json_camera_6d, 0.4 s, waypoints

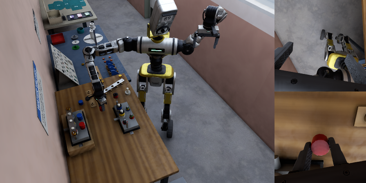R -262 120 1580, 3 72 69, -60 -55 59, 35. L 407 -278 1297, 3 72 70, -99 -8 12, 110. Base. Camera 2097, -3 -72 -70
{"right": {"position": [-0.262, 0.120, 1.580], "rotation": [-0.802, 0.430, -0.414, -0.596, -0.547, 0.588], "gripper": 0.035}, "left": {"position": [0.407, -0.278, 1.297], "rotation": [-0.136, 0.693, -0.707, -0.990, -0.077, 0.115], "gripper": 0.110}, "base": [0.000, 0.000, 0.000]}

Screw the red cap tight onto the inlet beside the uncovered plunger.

{"right": {"position": [-0.193, 0.098, 1.524], "rotation": [-0.463, 0.625, -0.629, -0.886, -0.304, 0.350], "gripper": 0.028}, "left": {"position": [0.408, -0.277, 1.298], "rotation": [-0.137, 0.693, -0.707, -0.990, -0.078, 0.115], "gripper": 0.110}, "base": [0.000, 0.000, 0.000]}
